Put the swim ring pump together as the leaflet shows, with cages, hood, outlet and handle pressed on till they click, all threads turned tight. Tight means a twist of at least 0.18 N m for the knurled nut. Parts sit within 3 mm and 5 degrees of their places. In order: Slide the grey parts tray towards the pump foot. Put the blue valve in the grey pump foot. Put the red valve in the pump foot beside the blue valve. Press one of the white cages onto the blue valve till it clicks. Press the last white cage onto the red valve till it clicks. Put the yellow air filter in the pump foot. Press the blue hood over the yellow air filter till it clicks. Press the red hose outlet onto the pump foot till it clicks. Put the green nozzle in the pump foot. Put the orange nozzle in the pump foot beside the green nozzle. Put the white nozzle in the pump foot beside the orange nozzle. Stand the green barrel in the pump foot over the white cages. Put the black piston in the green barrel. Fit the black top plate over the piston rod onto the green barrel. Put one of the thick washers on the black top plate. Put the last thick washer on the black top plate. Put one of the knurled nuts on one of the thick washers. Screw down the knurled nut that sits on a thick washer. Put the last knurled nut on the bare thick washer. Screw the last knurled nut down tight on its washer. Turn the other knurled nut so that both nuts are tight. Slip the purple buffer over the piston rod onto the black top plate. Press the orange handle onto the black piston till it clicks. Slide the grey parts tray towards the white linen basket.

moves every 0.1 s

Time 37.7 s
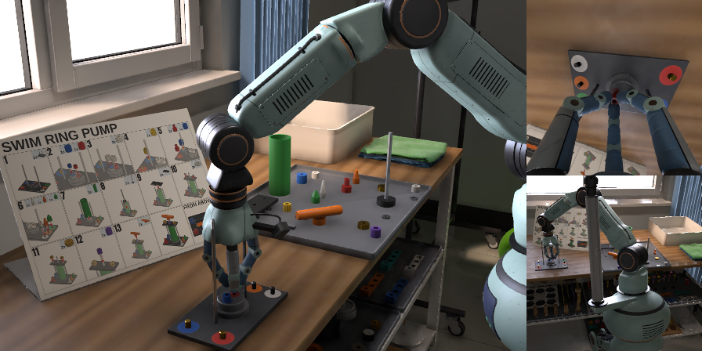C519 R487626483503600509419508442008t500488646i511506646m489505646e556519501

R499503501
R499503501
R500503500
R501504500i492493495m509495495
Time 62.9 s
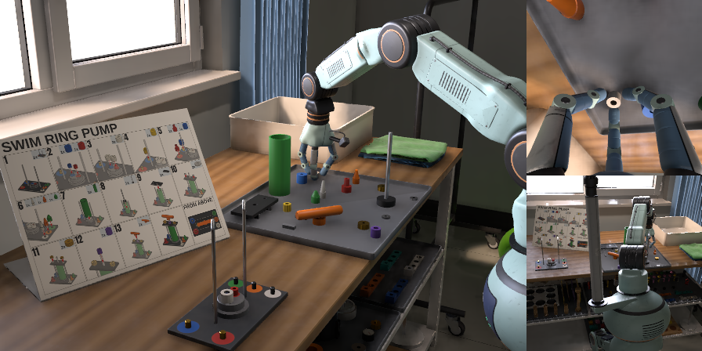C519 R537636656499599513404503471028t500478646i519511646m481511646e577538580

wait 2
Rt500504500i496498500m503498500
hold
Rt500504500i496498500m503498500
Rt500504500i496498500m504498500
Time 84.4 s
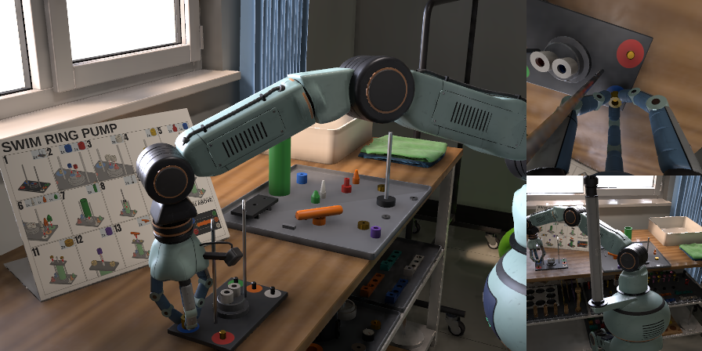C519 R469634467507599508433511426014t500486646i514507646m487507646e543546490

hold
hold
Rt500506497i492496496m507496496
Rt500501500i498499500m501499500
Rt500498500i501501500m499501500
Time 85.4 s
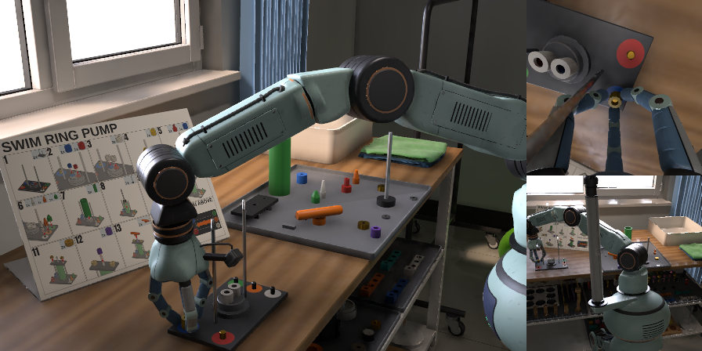C519 R469634467507599508433511426023t500481646i517510646m483510646e543546490

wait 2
Rt500499500
Ri501501500
hold
R500497500
R500488500
R499476500
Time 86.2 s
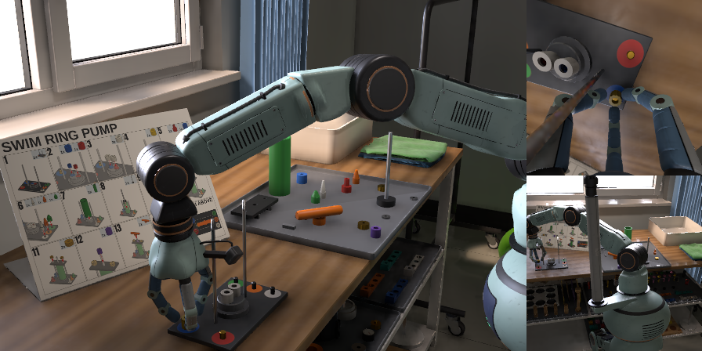C519 R469632467507599508433511426026t500479646i518511646m482510646e543545490

R497464501
R496458506
R494458518499500500500
R495464531
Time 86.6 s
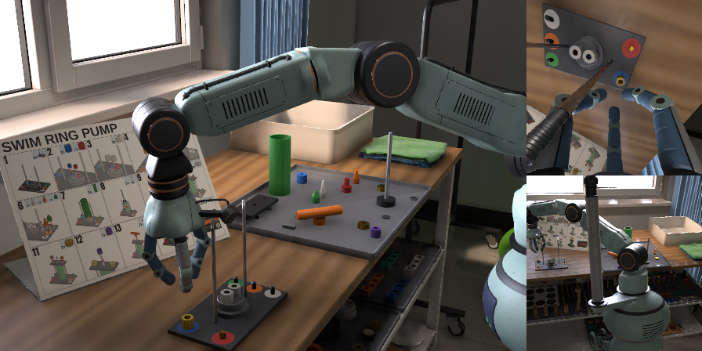C519 R467615471507599508433510426026t500479646i518511646m482510646e545539492

R499473542
R503481550500501500500
R505487553
R506489555500500500500
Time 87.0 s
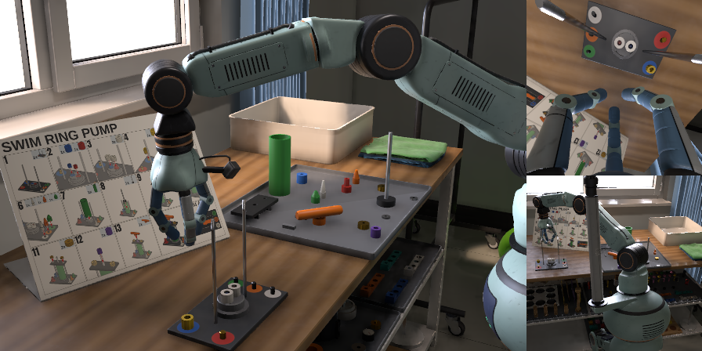C519 R468606491507600507433509427026t500479646i518511646m482510646e548530503

R506490555
R507490555500500500500
R508491553
R509491553500500500500
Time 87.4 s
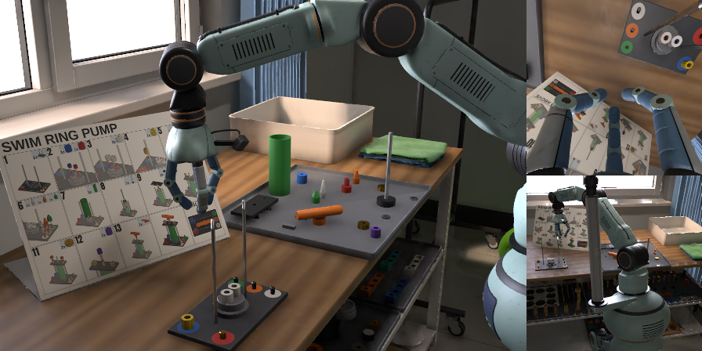C519 R471601515506600506433509426026t500479646i518511646m482510646e552523514

R510491553
R512491553500500500500
R514492553
R515492552500500500500
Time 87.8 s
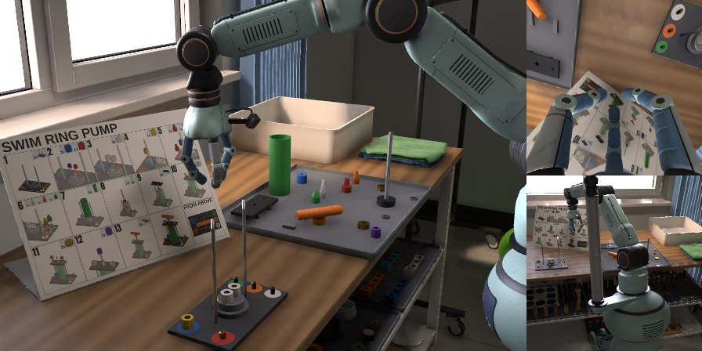C519 R476597539506600506433508426026t500479646i518511646m482510646e557518524

R516492551
R518491552500501500500
R520492551
R521492550500500500500
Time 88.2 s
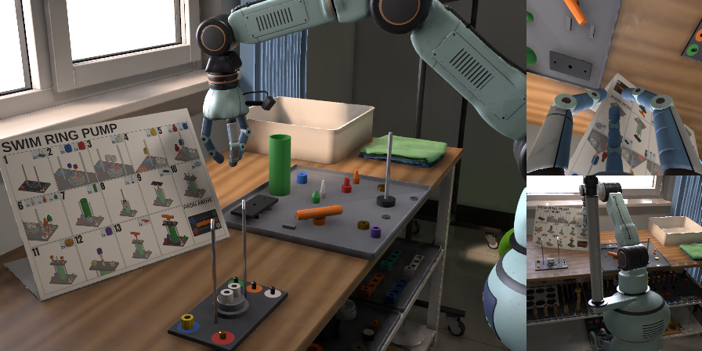C519 R484594561506600505432507427026t500479646i518511646m482510646e562515533

R522492549
R524492549500500500500
R525492549
R526492548500500500500
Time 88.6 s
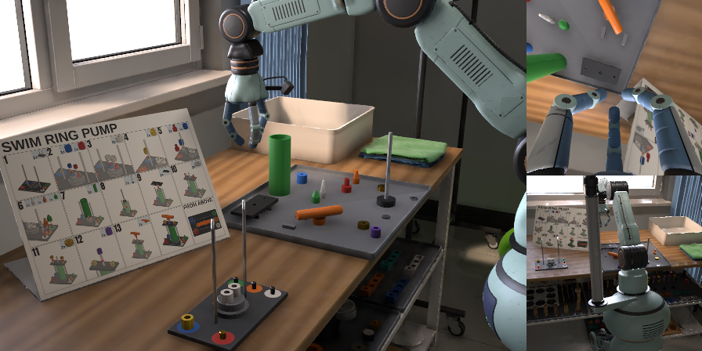C519 R494590583505600504433507427026t500479646i518511646m482510646e567513541

R526493547
R526494548
R526496548500500500500
R526498548
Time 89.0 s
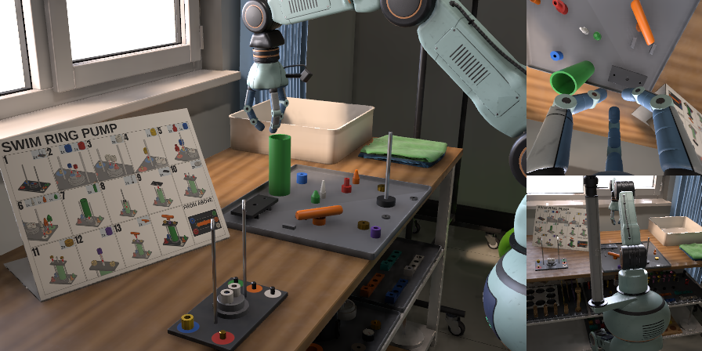C519 R505588604505600503433506426026t500479646i518511646m482510646e571514549

R527501549
R526504548500500500500
R525508547
R522515546
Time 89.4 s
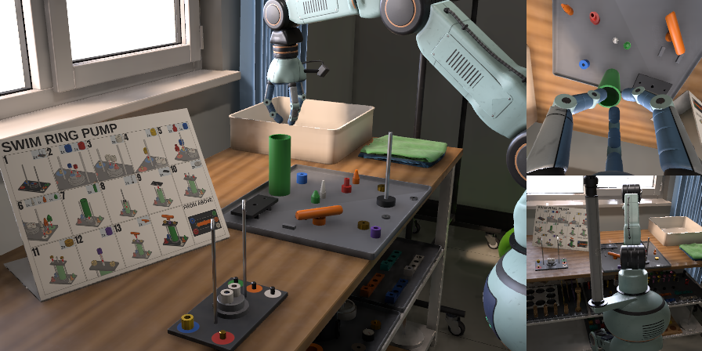C519 R517589625505600503433505426026t500479646i518511646m482510646e574519561

R519525543500501500500
R516534538
R512542531
R508546523
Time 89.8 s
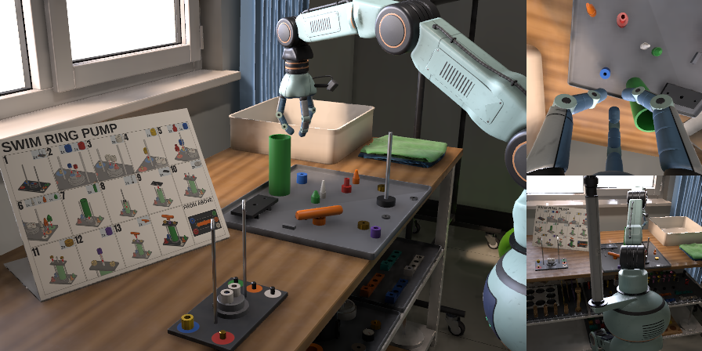C519 R524604642505600502432505427026t500479646i518511646m482510646e574531572

R505546516500500500500
R503544511
R502537506
R501528502
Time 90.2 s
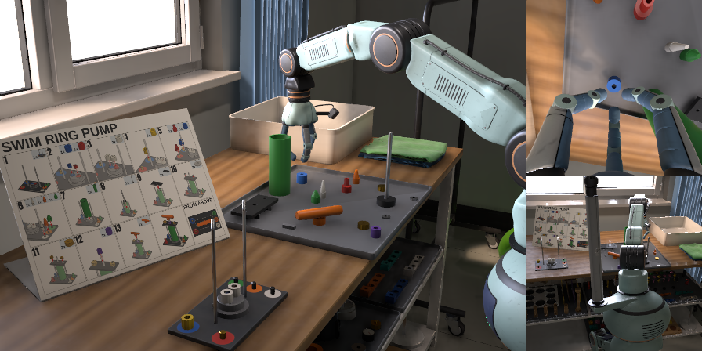C519 R526622647505600501432505427026t500479646i518511646m482510646e572540577

R500521500
R500513500
R500506500
hold
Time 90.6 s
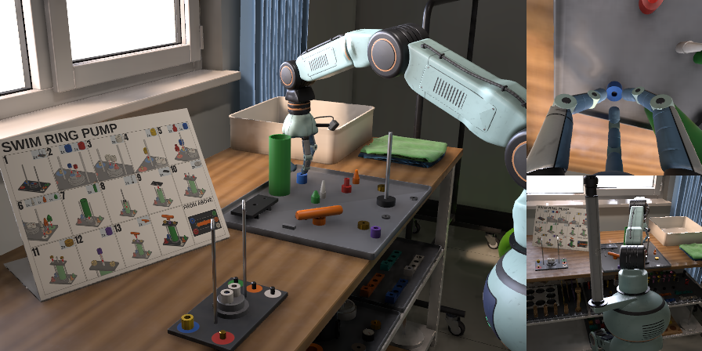C519 R526628647505600502432505427026t500479646i518511646m482510646e572542578

hold
R500500500
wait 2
R501506500t500494500i505502500m495503500
R501512500
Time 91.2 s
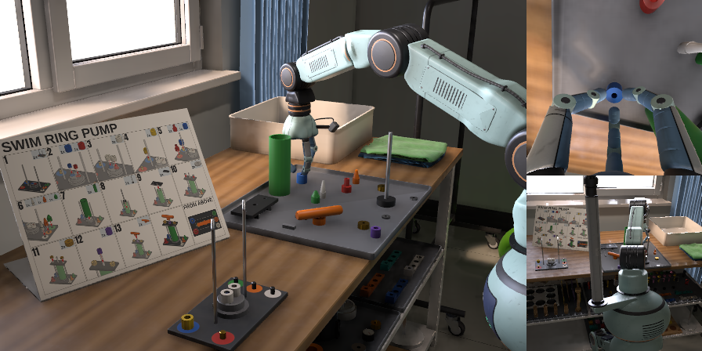C519 R526630647505600502432505427030t500476646i520511646m480511646e572543578

R501514500
R500511500
R500506500
hold
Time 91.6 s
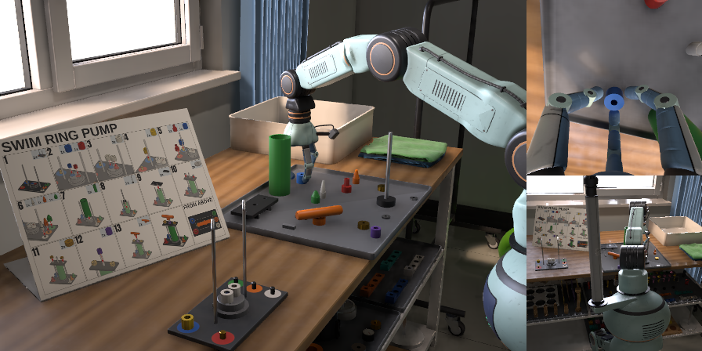C519 R526634647505600502432505427037t500473646i523513646m477513647e571545579

hold
Rt500504500i496498500m504498500
hold
Rt500504500m504498500
Rt500504500i496498500m504497500
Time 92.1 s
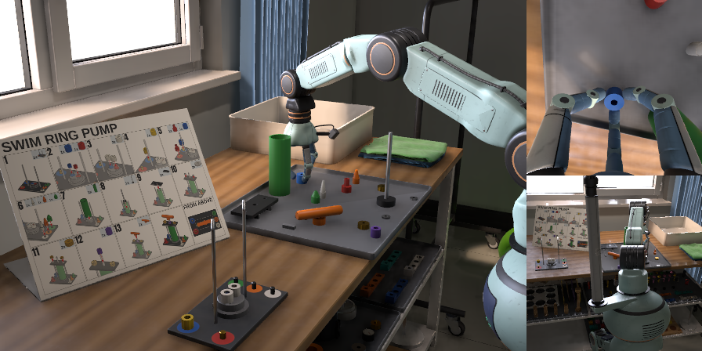C519 R526634647505600502432505427029t500477646i520511646m481511647e571544579

Rt500504500i496498500m504497500
Rt500504500m504497500
Rt500502499i497499499m504498498
Rt500508496i490494495m511494494
Rt500513494i483490491m517490490
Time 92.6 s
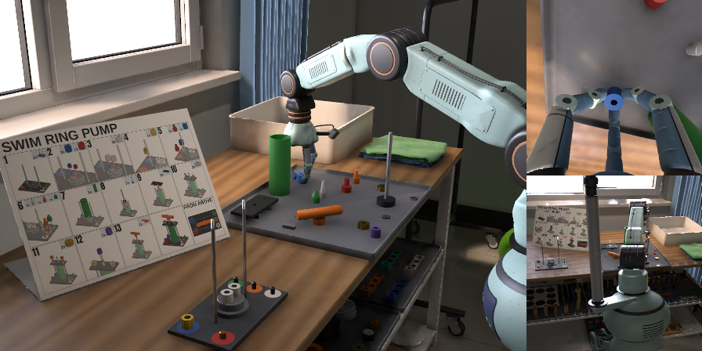C519 R526634647505600502432505427024t500479646i518510646m483510646e571544579

Rt500514493i482489489m518489489
Ri482490490
Rm517490490
Ri483490491
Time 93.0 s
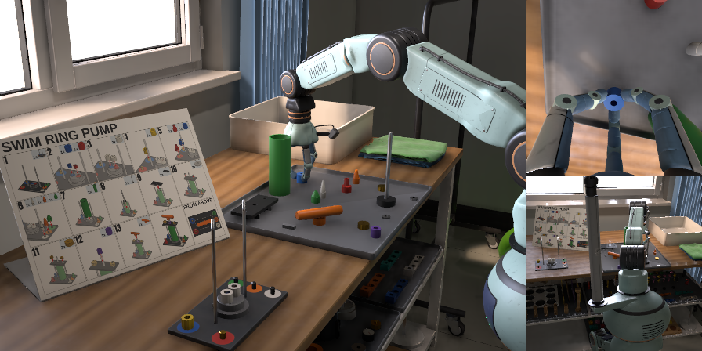C519 R526634647505600502432505427022t500480646i517509646m484509646e571544579

hold
hold
R500490500
R500479499
R501467498
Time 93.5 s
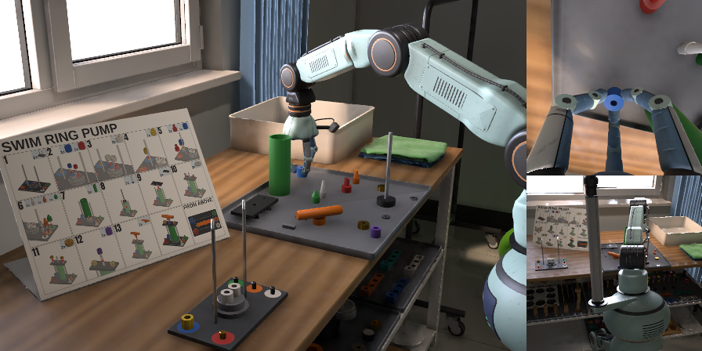C519 R527628647505600502432505427022t500480646i517509646m484509646e572542578

R503458496
R505452491
R508450485
R508453476
